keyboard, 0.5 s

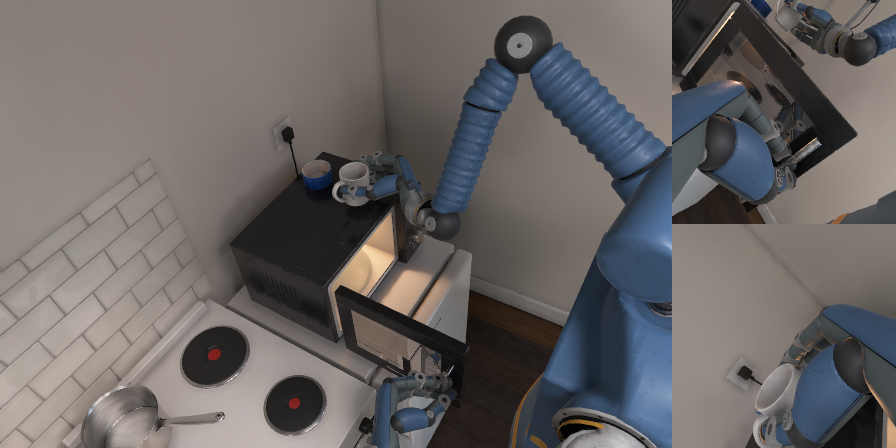R -67 919 1111, -90 21 37, 38 0 93, 70, tips 27 25 198, 37 120 200, 7 121 199, -22 120 193. L 100 1134 590, 90 21 37, 38 0 -92, 0, tips 26 -61 197, 36 -85 200, 7 -89 199, -22 -89 194. Camera 2138, -9 70 71, 99 13 0

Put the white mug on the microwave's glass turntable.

R> d65 f4 s94 q1 x15 L> s1
